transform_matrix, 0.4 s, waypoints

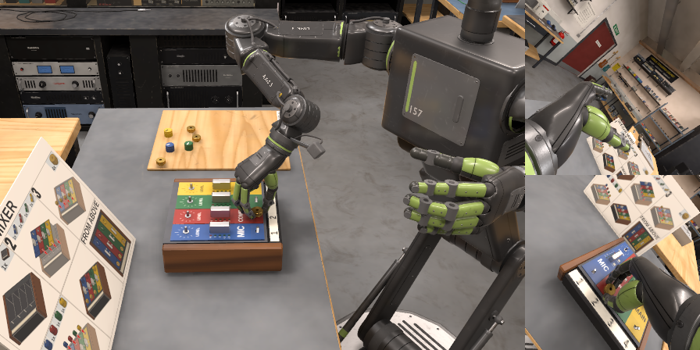R 434 -148 90, -1 2 -100, 99 -16 -2, 17, tips 16 30 124, 24 62 125, 5 62 125, -10 42 56, -22 42 51. L 469 255 419, 63 -77 9, -76 -64 -13, 96, tips 15 12 123, 21 -106 124, 4 -106 125, -13 -107 122, -28 -104 102. Base. Camera 951 599 782, -48 -68 -55, -82 57 2
right matrix: 0.161 0.987 -0.013 0.434 0.987 -0.160 0.021 -0.148 0.019 -0.016 -1.000 0.090; gripper: 0.017; thumb: 0.016 0.030 0.124; index: 0.024 0.062 0.125; middle: 0.005 0.062 0.125; ring: -0.010 0.042 0.056; little: -0.022 0.042 0.051
left matrix: -0.161 -0.760 0.630 0.469 -0.014 -0.636 -0.772 0.255 0.987 -0.133 0.092 0.419; gripper: 0.096; thumb: 0.015 0.012 0.123; index: 0.021 -0.106 0.124; middle: 0.004 -0.106 0.125; ring: -0.013 -0.107 0.122; little: -0.028 -0.104 0.102
base: 0.000 0.000 0.000

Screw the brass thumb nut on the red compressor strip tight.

right matrix: 0.852 0.524 -0.007 0.435 0.524 -0.852 0.008 -0.146 -0.001 -0.010 -1.000 0.090; gripper: 0.002; thumb: 0.018 0.042 0.121; index: 0.023 0.056 0.123; middle: 0.005 0.056 0.123; ring: -0.010 0.043 0.056; little: -0.021 0.041 0.051
left matrix: -0.161 -0.760 0.629 0.469 -0.014 -0.636 -0.772 0.256 0.987 -0.133 0.092 0.419
